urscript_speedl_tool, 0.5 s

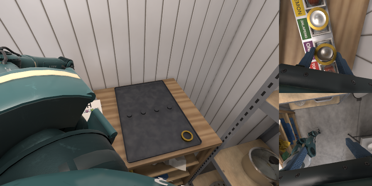R 339 196 -357, 0 100 0, 35 0 -94, 110. L -413 524 556, -26 97 -6, -20 1 98, 57. Base. Head 50 42. Camera 633, 0 67 74, 100 0 0

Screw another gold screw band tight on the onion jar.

speedl(in_tool([0.000, 0.000, 0.000, 0.00, 0.00, 0.00]), a=5) # right
rq_move(0) # right
speedl(in_tool([-0.002, 0.002, 0.011, 0.00, 0.00, 0.00]), a=5) # left
rq_move(149) # left
set_base([0.000, 0.000, 0.000])
set_head([0.00, 0.00])
